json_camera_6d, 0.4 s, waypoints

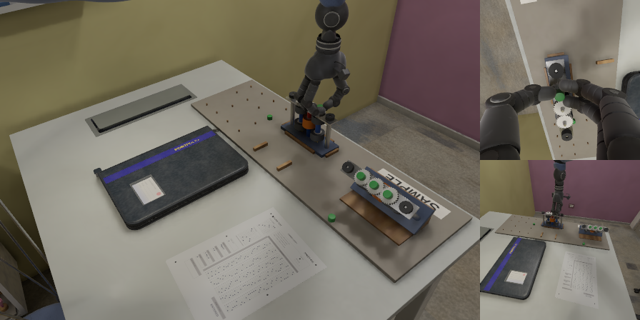R 228 -141 1015, 5 76 64, -93 28 -26, 7, tips 0 -18 158, 15 8 159, -15 16 161. Base. Camera 705, -7 -76 -65
{"arm": {"position": [0.228, -0.141, 1.015], "rotation": [0.374, 0.583, -0.721, -0.926, 0.276, -0.257], "gripper": 0.007, "thumb": [0.000, -0.018, 0.158], "index": [0.015, 0.008, 0.159], "middle": [-0.015, 0.016, 0.161]}, "base": [0.000, 0.000, 0.000]}

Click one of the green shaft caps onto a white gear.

{"arm": {"position": [0.227, -0.141, 1.015], "rotation": [0.374, 0.583, -0.722, -0.926, 0.275, -0.257], "gripper": 0.017, "thumb": [0.000, -0.023, 0.158], "index": [0.015, 0.013, 0.159], "middle": [-0.015, 0.020, 0.161]}, "base": [0.000, 0.000, 0.000]}
